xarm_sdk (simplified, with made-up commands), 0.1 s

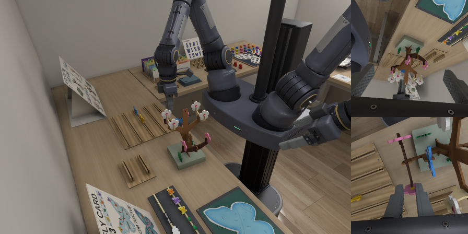R 388 -138 212, 0 1 -100, 36 93 1, 18. L 282 328 313, 18 -66 -73, 97 26 0, 110. Base. Camera 816 547 731, -45 -68 -58, -82 57 -4
right.set_servo_cartesian([388.2, -137.5, 212.4, 179.5, -0.1, 158.7])
right.set_gripper_position(138)
left.set_servo_cartesian([282.4, 328.3, 313.4, -179.8, 43.2, 105.3])
left.set_gripper_position(850)
base.move(0.0, 0.0, 0.0)

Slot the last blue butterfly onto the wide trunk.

right.set_servo_cartesian([391.1, -187.1, 208.7, 179.6, -0.1, 149.4])
left.set_servo_cartesian([282.5, 328.0, 313.5, -179.8, 43.1, 105.2])
base.move(0.0, 0.1, 0.0)
